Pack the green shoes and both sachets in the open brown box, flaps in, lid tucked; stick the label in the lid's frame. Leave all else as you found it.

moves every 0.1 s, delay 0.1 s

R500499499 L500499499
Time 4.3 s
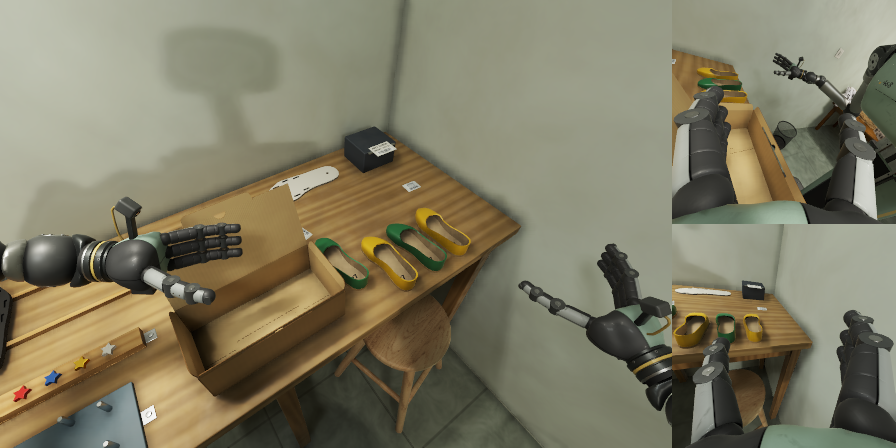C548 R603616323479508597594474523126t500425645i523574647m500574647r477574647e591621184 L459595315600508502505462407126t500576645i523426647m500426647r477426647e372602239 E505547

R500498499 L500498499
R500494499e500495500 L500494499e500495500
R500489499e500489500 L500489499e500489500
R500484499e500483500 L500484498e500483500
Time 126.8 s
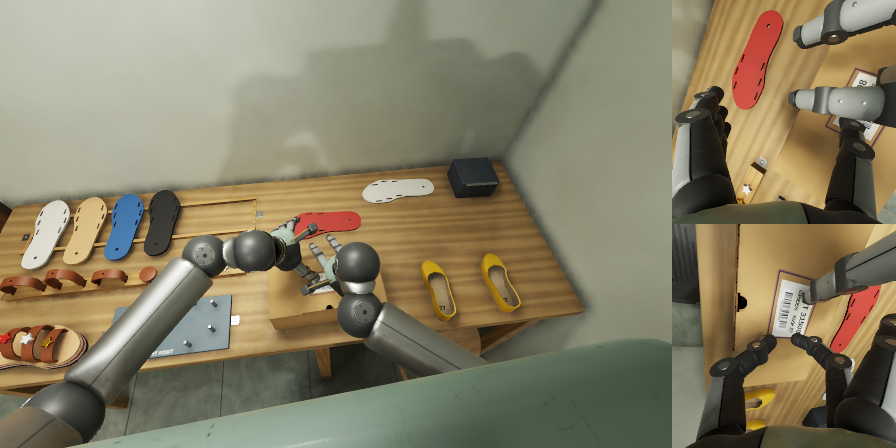C556 R502673322486595528457469585016t500483645i523602630m500516647r477603629e572633252 L480670344526583549546533418126t500576645i523426647m500426647r477426646e409623250 E490556

R503499498
hold
hold
hold
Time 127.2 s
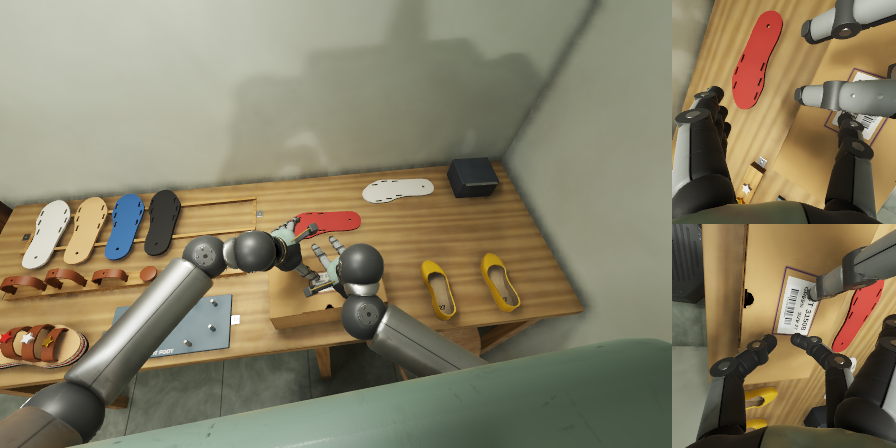C556 R503673321486595528457469585015t500483645i523603629m500515647r477603629e573633252 L480670344526583549546534418126t500575645i523426647m500426647r477426646e409623251 E490556

R508495494 Lt500499500
R516491489501501500500
R524489488504504502500
R527489490508507505500
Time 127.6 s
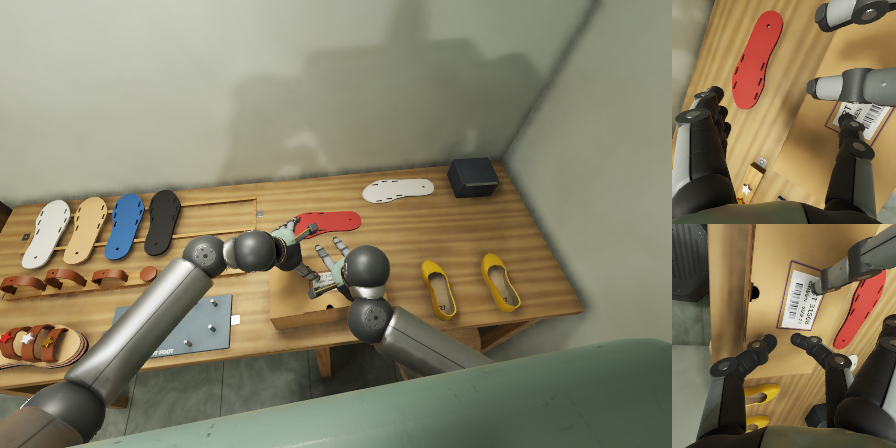C556 R508670318486595529458468585015t500483645i523603629m500515647r477603629e581631250 L480670344526583549546534418126t500576645i523426647m500426647r477426646e409623251 E490556

R524491494510509507500
R520493497511511508500 L500502498
R521494498511512508500e451491400 L500494498e496497502
R524495499512512507500 L501485497502501503500
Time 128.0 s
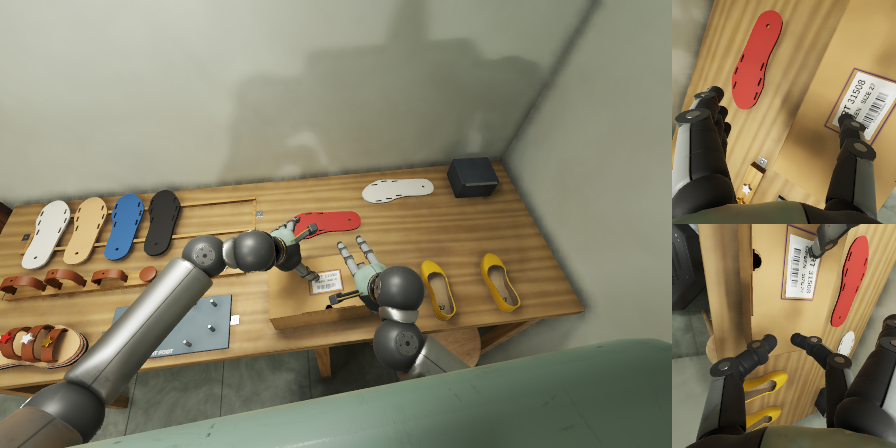C556 R518666317482588545476452584015t500483645i523603629m500515647r477603629e571630217 L480670344526583549546534418126t500575645i523426647m500426647r477426646e408623251 E490556

R528494502511512508500e470476435 L508479488501502506500
R531493505510513510500e487479457 L516481477499504510500t500501500
R536491510508513511500e505487478 L523487468497505514500
R540488515506513512500e519495495 L526493465497506516500e564522489
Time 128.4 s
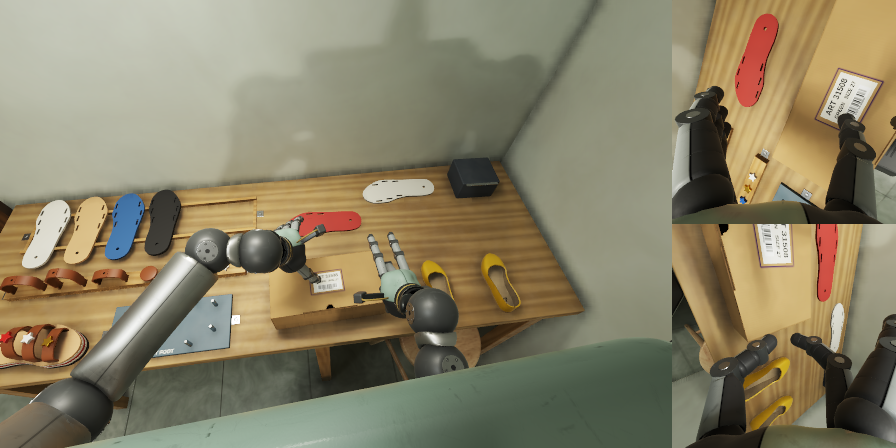C556 R531663320483578560498438579015t500483645i523603629m500515647r477603629e566622198 L484663337519586548539538416126t500575645i523426647m500426647r477426646e418625253 E490556

R541486519503511513500 L526497465498506516500e577524471
R540486520500510512500 L523499465497506516500e567518465
R539486520498509512500 L521504467497505515500e537508476
R537487520497509511500 L518511468498504514500e509502493
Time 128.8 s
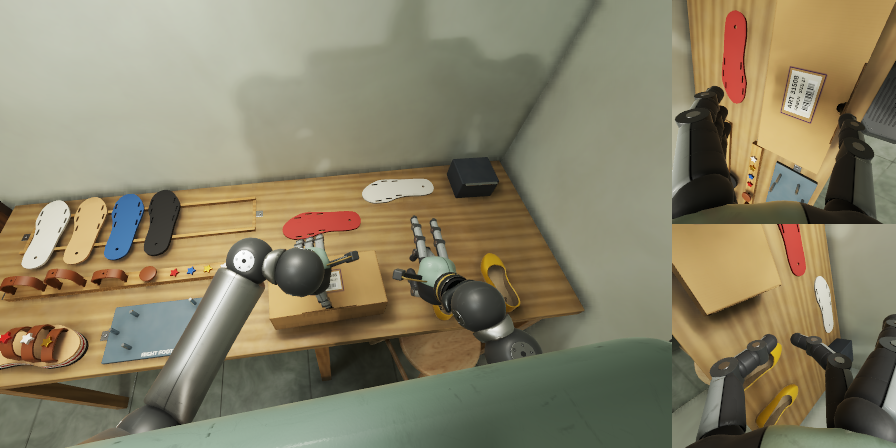C556 R548658328481573566521437575015t500483645i523603629m500515647r477603629e578624206 L493662323502590544522542412126t500576645i523426647m500426647r477426646e441633241 E490556

R529490516498507509500 L511522478499503510500e484497511
R519492511499505507500 L503530490499501504500e470492524
R509495505499503504500 L498530496
R502498501 L497522498
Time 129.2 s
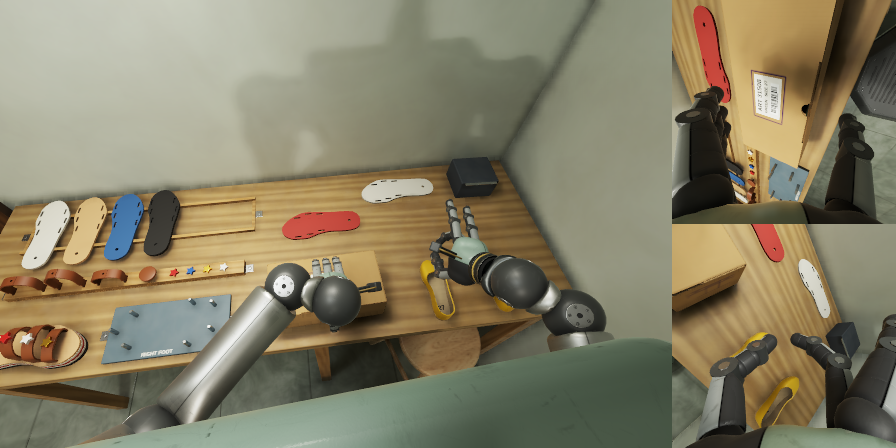C556 R560654334479572566536443574015t500483645i523603629m500515647r477603629e588624214 L497672315493590542514543411126t500576645i523426647m500426647r477426646e431630249 E490556

L499512498
L500504498
hold
hold
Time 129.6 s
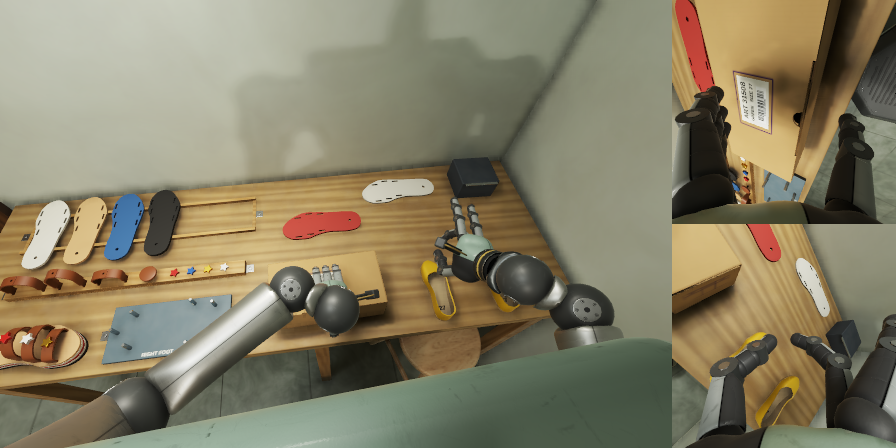C556 R561654334478572566536443574015t500483645i523603629m500515647r477603629e589624215 L497677315493590542514543411126t500576645i523426647m500426647r477426646e429628253 E490556

hold
hold
R498499499
R497499498 L498499499
hold
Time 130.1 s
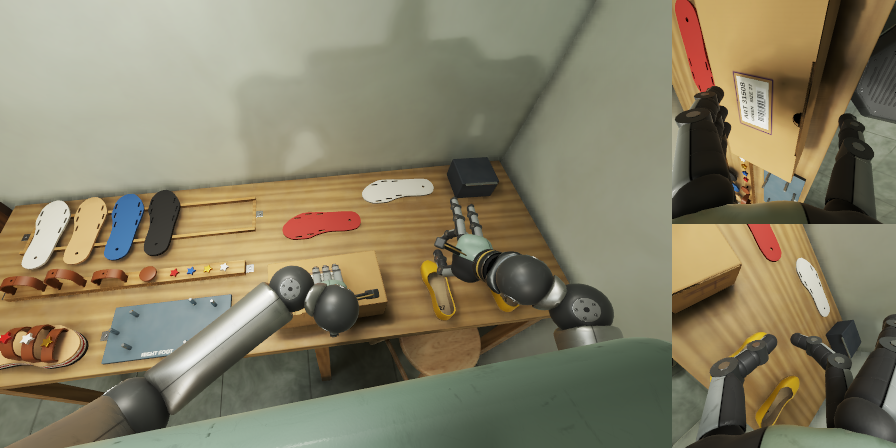C556 R560654334478572566536443574015t500483645i523603629m500515647r477603629e588624215 L497677315494591542514542411126t500576645i523426647m500426647r477426646e428628252 E490556

R498499499
hold
hold
L500512499
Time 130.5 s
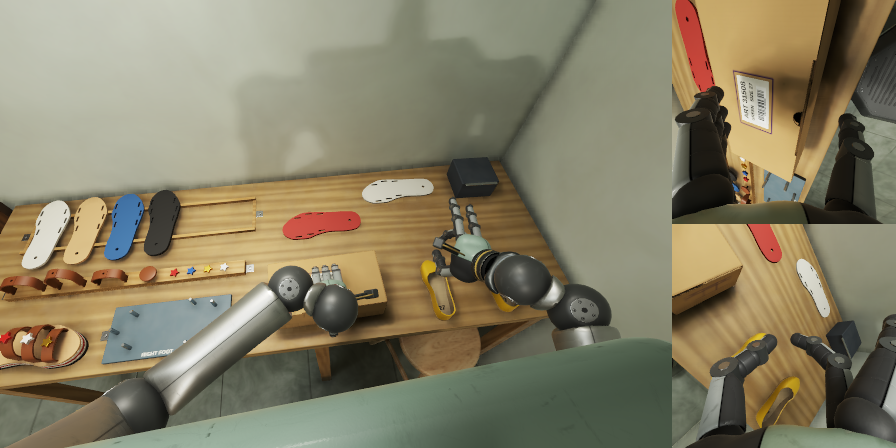C556 R560654334478572566536443574015t500483645i523603629m500515647r477603629e588624215 L497677315494591542514542411126t500576645i523426647m500426647r477426646e428628252 E490556

L500523498500499500500
L498523498
L498517498
L499509498500500500500
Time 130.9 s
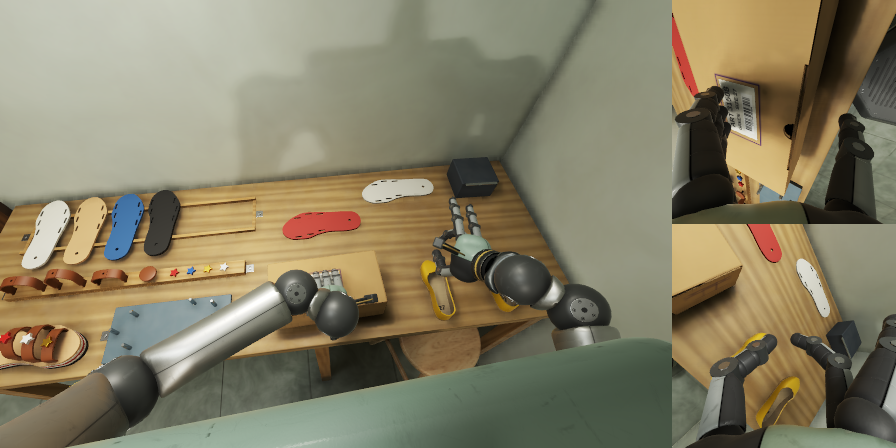C556 R560654334478572566536443574015t500483645i523603629m500515647r477603629e588624215 L498685314493590542515543411126t500576645i523425646m500425646r477425646e423623262 E490556

L499504496i500503501
L499496495i500505502m500505502r500504502
L500489493i500506502r500505503
L501491491i500505502m500505502
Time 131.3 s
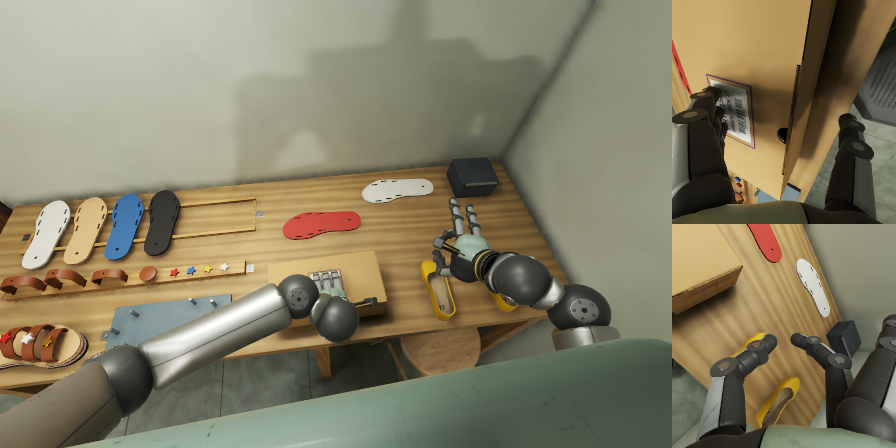C556 R560654335478572566536443574015t500483645i523603629m500515647r477603629e588624215 L497684313493590543515543411126t500576645i523425646m500425646r477425646e423624259 E490556

L501498490i500501501m500501501r500501501
L500507493i500499500m500499500
L500512496r500499499e497492515
L499509499
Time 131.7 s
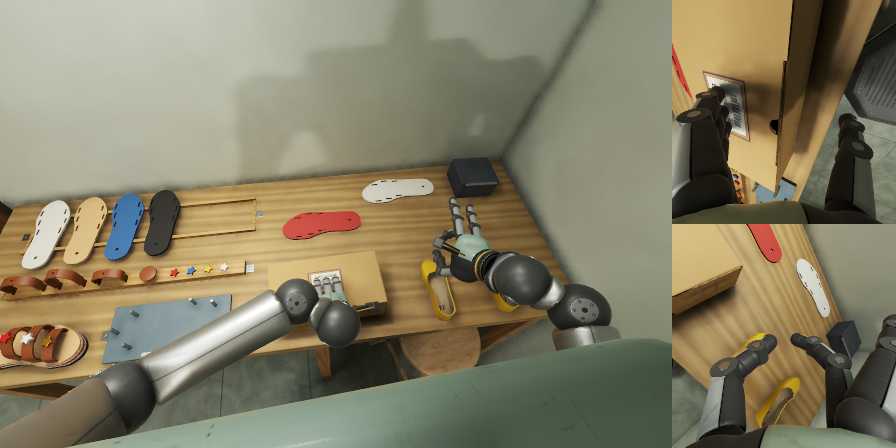C556 R560654335478572566536443574015t500483645i523603629m500515647r477603629e588624215 L498685311493590542515543411126t500576645i523425647m500425647r477425647e423624261 E490556

L499505498
L500496496m500504502r500505502
L500490493i500505502m500505502r500506502
L501492491m500504501
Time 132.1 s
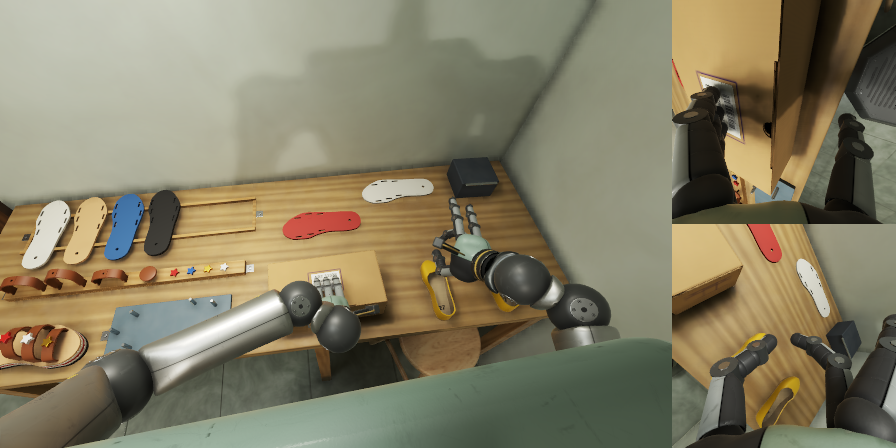C556 R560654335478572566536443574015t500483645i523603629m500515647r477603629e588624215 L498684309493590543515543411126t500576645i523425646m500425646r477425646e424625258 E490556

L501498490i500501500m500501500r500501500
L500506493r500499500
L499511497
L499509499r500499500
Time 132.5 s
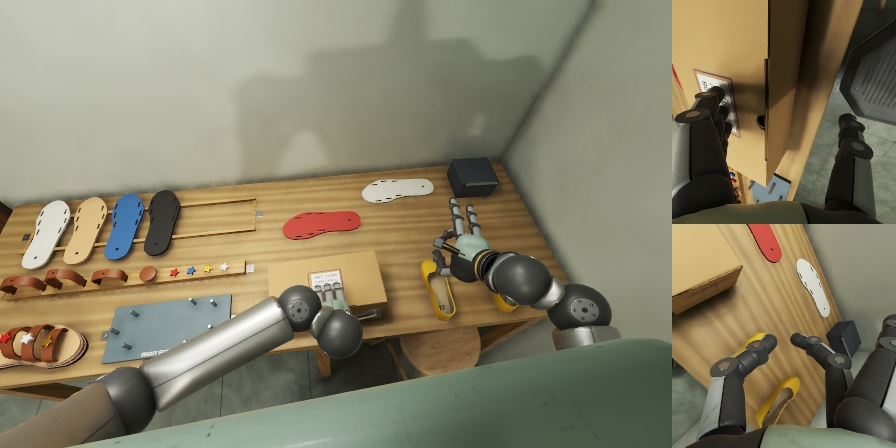C556 R560654335478572566536443574015t500483645i523603629m500515647r477603629e588624215 L499685307493590542515543411126t500576645i523426646m500426647r477426646e423625259 E490556

hold
L499498500
L499489500i500504502
L500482498m500503501r500503501
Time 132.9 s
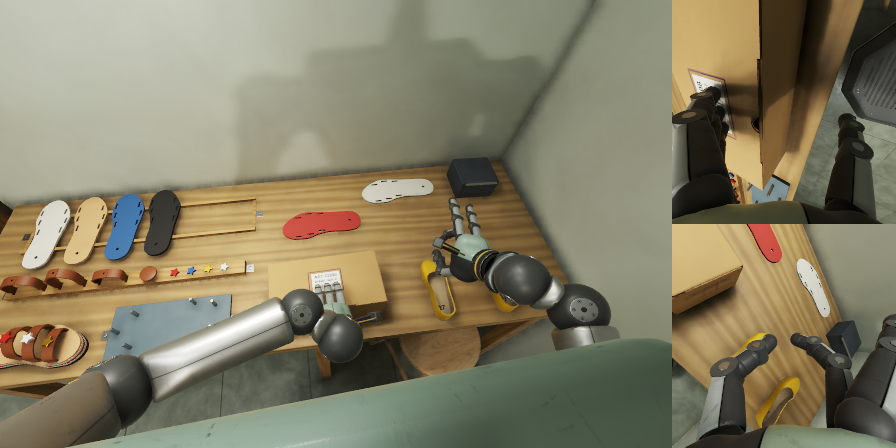C556 R560654335478572566536443574015t500483645i523603629m500515647r477603629e588624215 L499684307493590543515544411126t500576645i523425646m500425646r477425646e424626256 E490556

L501476495i500501501m500501501r500501501
L499466494500500499500
L493459495502498498500i500499500m500499500e523514453
L476463499505494496500
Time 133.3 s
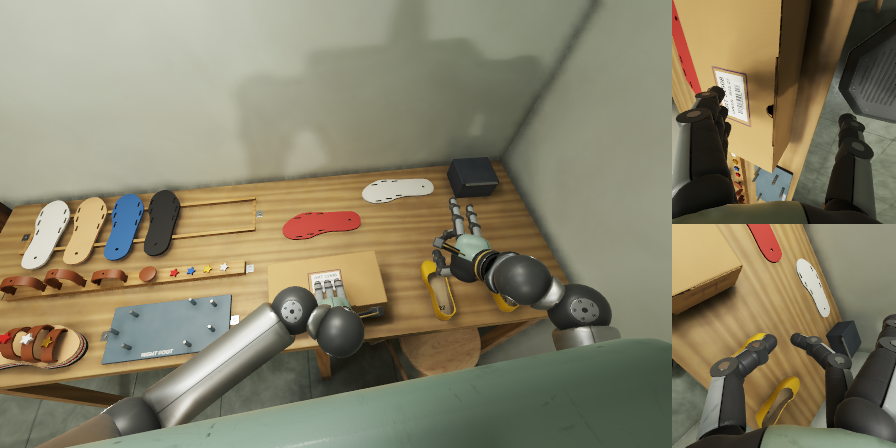C556 R560654334478572566536443574015t500483645i523603629m500515647r477603629e588624215 L498672305494591542516542411126t500576645i523426647m500426647r477426647e432633238 E490556

L462471505507490493500
L453479510508489491500
L450484512509488490500
L448487511509487490500
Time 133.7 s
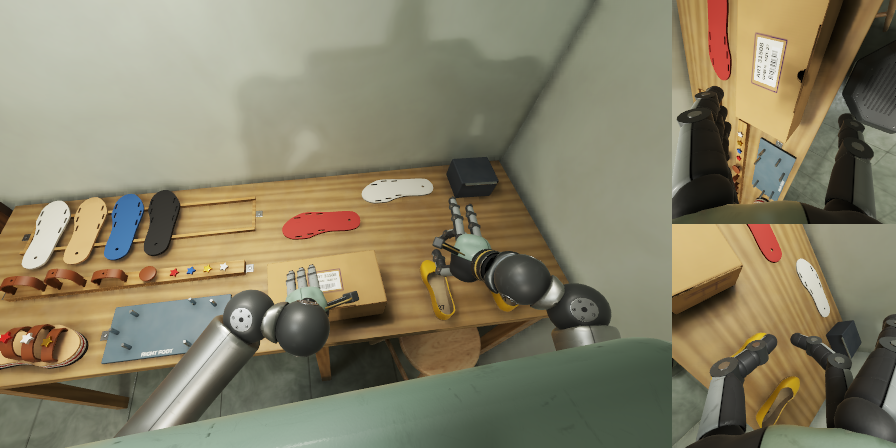C556 R560654335478572566536443574015t500483645i523603629m500515647r477603629e588624215 L482661308498586550533548419126t500576645i523426647m500426647r477426647e415630233 E490556

L451488510508487490500
L462491507506490492500e437458528
L472494505504493494500e446453533
L477496504503494495500e450444534
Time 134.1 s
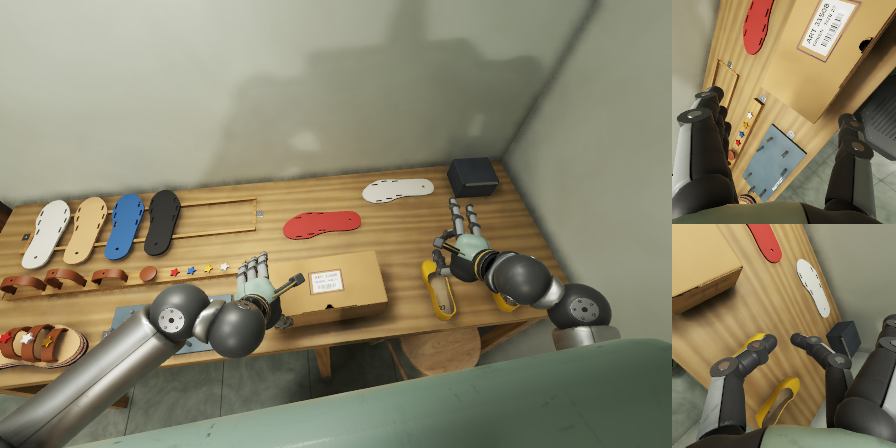C556 R560654335479572566536443574015t500483645i523603629m500515647r477603629e589624215 L464656312500581559552551431126t500576645i523426647m500426647r477426647e387612244 E490556

L477496503503494495500e454435530
L475496502503494495500e459433523
L473496502503494494500e467439511
L472495502504493494500e475452500
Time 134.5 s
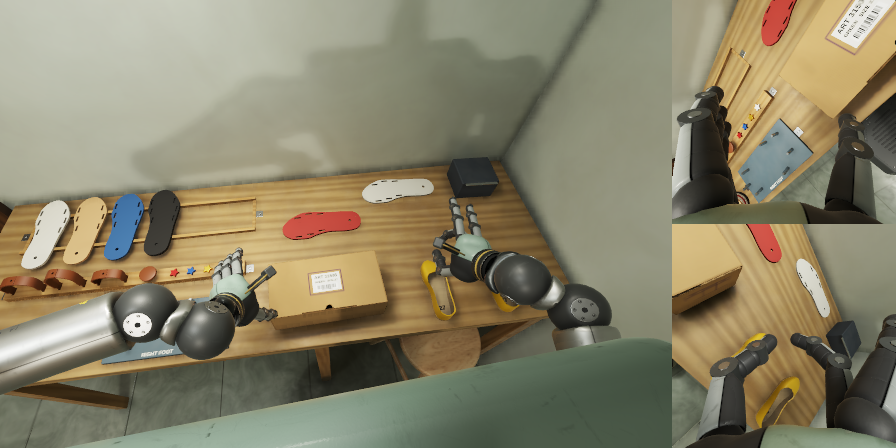C556 R560654334478572566536443574015t500483645i523603629m500515647r477603629e588624214 L454655314500578562562549438126t500576645i523426647m500426647r477426647e370585253 E490556

L472494502504493494500e481466490
L468494503504492493500e483475479
L462494504505490492500e483479470
L466494503505491493500e487484472
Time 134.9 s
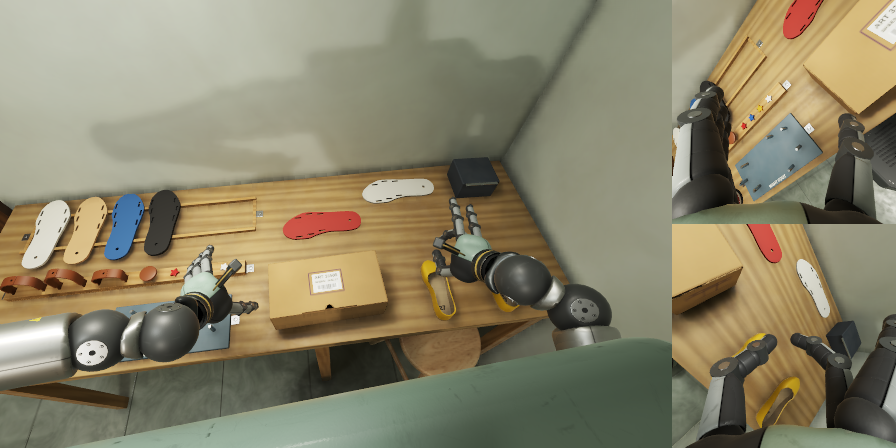C556 R560654334478572566536443574015t500483645i523603629m500515647r477603629e589624215 L440653315500575566573545449126t500576645i523426647m500426647r477426647e362572245 E490556

L476495502504494495500
L487497501502497497500
hold
hold
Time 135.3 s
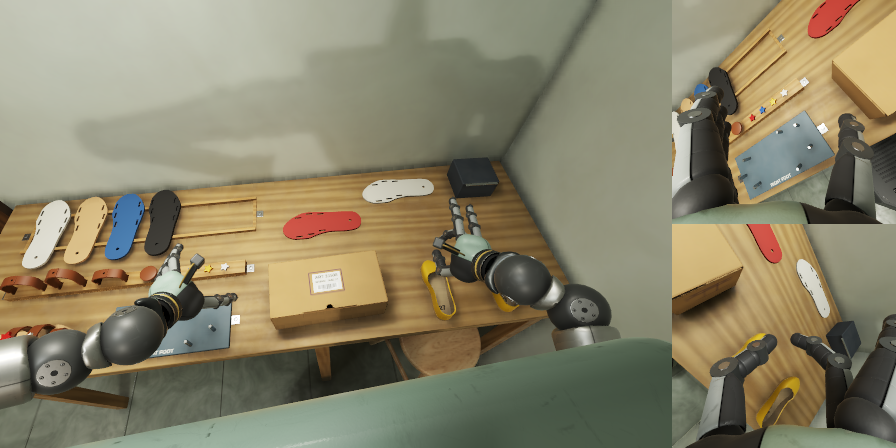C556 R560654335479572566536443574015t500483645i523603629m500515647r477603629e589624215 L431651317500572569580541457126t500576645i523426647m500426647r477426647e359569240 E490556

hold
hold
hold
L501500498
L502500498
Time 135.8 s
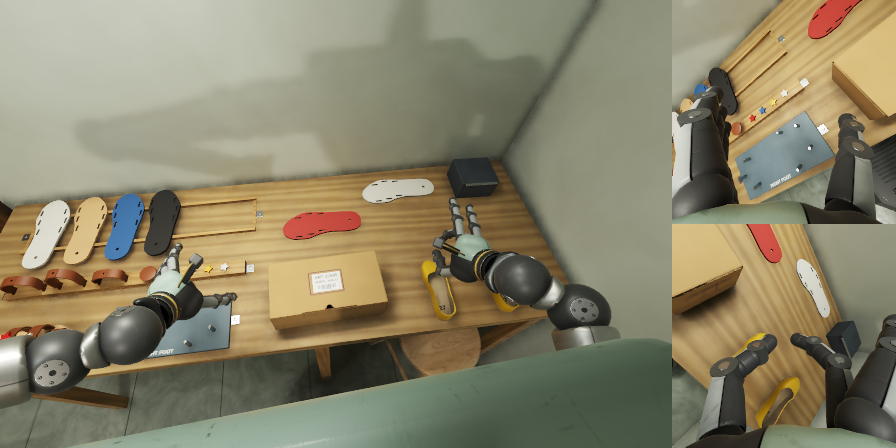C556 R560654335479572566536443574015t500483645i523603629m500515647r477603629e589624215 L431651317500572569580542457126t500576645i523426647m500426647r477426647e359569240 E490556

hold
hold
hold
hold
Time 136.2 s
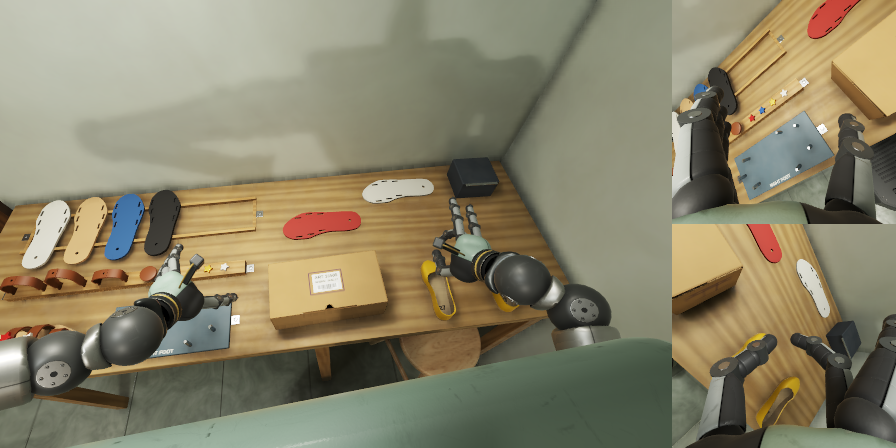C556 R560654335479572566536443574015t500483645i523603629m500515647r477603629e589624215 L432651316500572569580542457126t500576645i523426647m500426647r477426647e359570240 E490556

hold
hold
hold
hold
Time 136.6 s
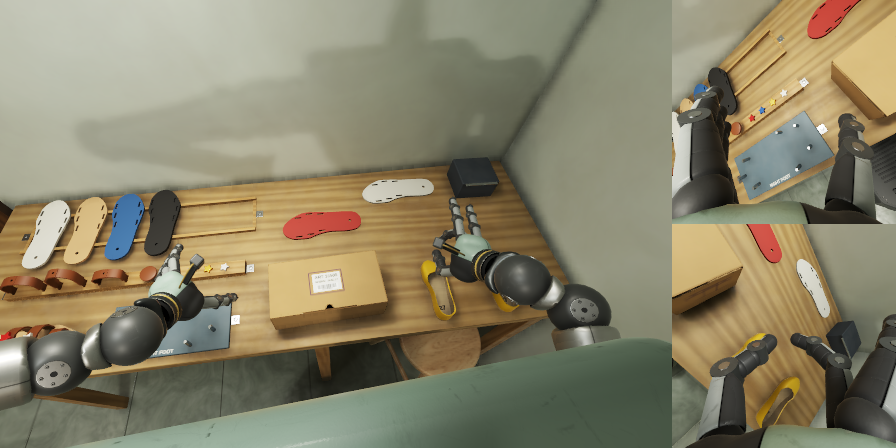C556 R560654335479572566536443574015t500483645i523603629m500515647r477603629e589624215 L432651316500572569580542457126t500576645i523426647m500426647r477426647e359570240 E490556

hold
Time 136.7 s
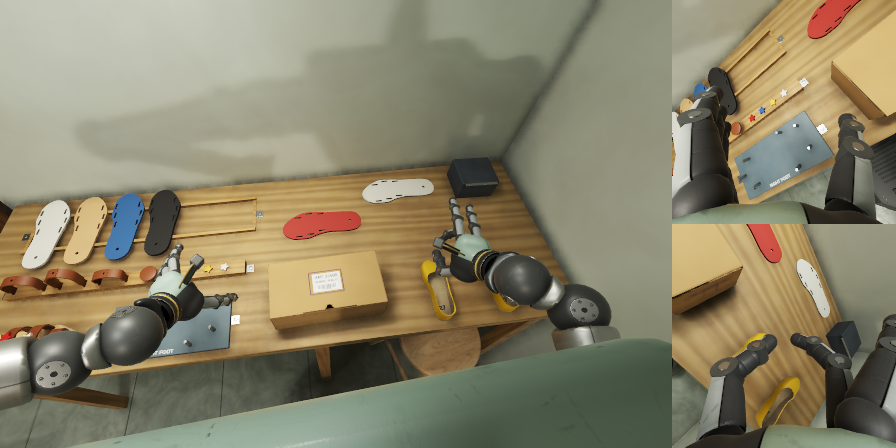C556 R560654335479572566536443574015t500483645i523603629m500515647r477603629e589624215 L432651316500572569580542457126t500576645i523426647m500426647r477426647e359570240 E490556

hold
hold
hold
hold
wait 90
done
